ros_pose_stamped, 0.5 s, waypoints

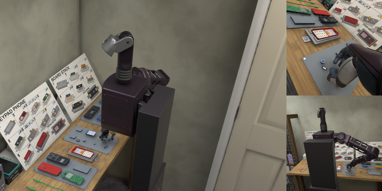R 201 -203 881, -11 19 -97, 89 45 -1, 5, tips 15 27 90, 15 52 92, 5 37 63, -9 34 56, -18 33 50. Base. Camera -373 1086 2077, 25 -81 -53, -93 -34 9
pose: {position: {x: 0.2013, y: -0.2034, z: 0.8810}, orientation: {x: -0.520, y: -0.846, z: -0.053, w: 0.100}}
gripper: {position: 0.0049}
thumb: {thumb_x: 0.0146, thumb_y: 0.0270, thumb_z: 0.0905}
index: {index_x: 0.0152, index_y: 0.0522, index_z: 0.0919}
middle: {middle_x: 0.0051, middle_y: 0.0368, middle_z: 0.0627}
ring: {ring_x: -0.0086, ring_y: 0.0336, ring_z: 0.0558}
little: {little_x: -0.0182, little_y: 0.0331, little_z: 0.0504}
base: {forward: 0.0000, left: 0.0000, turn_left: 0.000}

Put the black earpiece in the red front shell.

pose: {position: {x: 0.1960, y: -0.1924, z: 0.8611}, orientation: {x: -0.520, y: -0.847, z: -0.052, w: 0.100}}
gripper: {position: 0.0048}
thumb: {thumb_x: 0.0152, thumb_y: 0.0263, thumb_z: 0.0906}
index: {index_x: 0.0152, index_y: 0.0523, index_z: 0.0919}
middle: {middle_x: 0.0051, middle_y: 0.0369, middle_z: 0.0628}
ring: {ring_x: -0.0087, ring_y: 0.0336, ring_z: 0.0559}
little: {little_x: -0.0180, little_y: 0.0331, little_z: 0.0504}
base: {forward: -0.0001, left: 0.0000, turn_left: 0.000}
